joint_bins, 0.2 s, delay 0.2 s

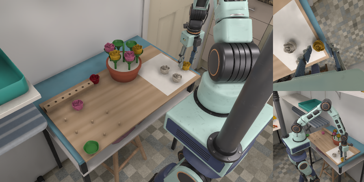R joints 39 48 -6 108 9 24 -39, 362 -323 834, -1 0 -100, -22 -98 0, 61. Torso joints 428. Base. Camera -146 531 1586, 50 -49 -72, -67 -74 3

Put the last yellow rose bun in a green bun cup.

128 128 128 128 128 128 128 112 128 128 128 128
